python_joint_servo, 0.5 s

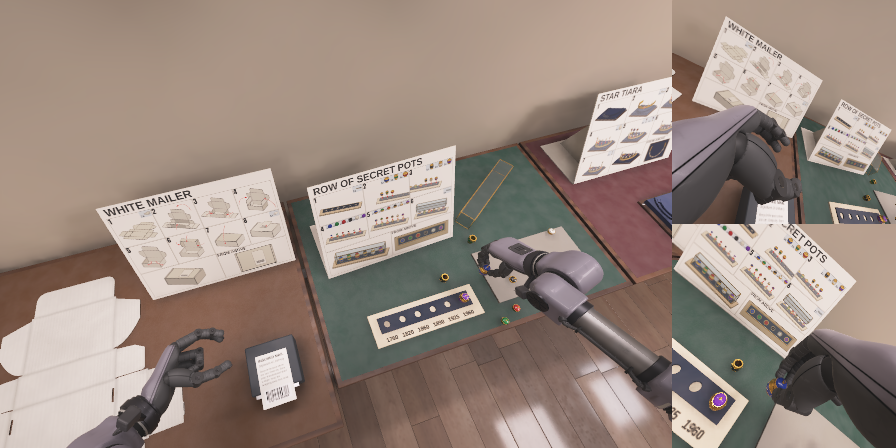R joints -25 55 106 43 -38 11, 392 -489 123, 0 0 -100, 99 12 0, 11, tips 15 34 124, 22 62 125, 5 60 125, -12 43 56, -28 41 51. L joints -26 23 134 52 -51 52, 369 172 236, 8 -90 -43, -95 -20 23, 48, tips 15 -16 124, 23 -78 126, 5 -78 125, -11 -40 66, -27 -38 59. Torso joints 581. Base. Head -17 60. Camera 224 -20 877, 47 -15 -87, -30 -96 0
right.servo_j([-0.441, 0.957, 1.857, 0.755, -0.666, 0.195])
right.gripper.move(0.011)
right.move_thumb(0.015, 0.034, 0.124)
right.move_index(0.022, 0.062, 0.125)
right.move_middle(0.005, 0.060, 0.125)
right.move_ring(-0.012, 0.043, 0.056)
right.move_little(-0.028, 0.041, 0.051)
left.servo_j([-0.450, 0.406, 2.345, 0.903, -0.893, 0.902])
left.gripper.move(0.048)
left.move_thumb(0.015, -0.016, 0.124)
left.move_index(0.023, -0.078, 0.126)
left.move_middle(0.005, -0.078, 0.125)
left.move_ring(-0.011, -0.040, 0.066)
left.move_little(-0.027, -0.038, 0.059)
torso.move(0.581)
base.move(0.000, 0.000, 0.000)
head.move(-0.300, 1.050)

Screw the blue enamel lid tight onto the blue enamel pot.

right.servo_j([-0.521, 1.076, 1.870, 1.023, -0.552, 0.165])
right.gripper.move(0.000)
right.move_thumb(0.017, 0.050, 0.119)
right.move_index(0.021, 0.053, 0.122)
right.move_middle(0.005, 0.053, 0.122)
left.servo_j([-0.363, 0.381, 2.250, 0.927, -0.936, 0.959])
left.move_thumb(0.015, -0.015, 0.124)
left.move_index(0.023, -0.079, 0.126)
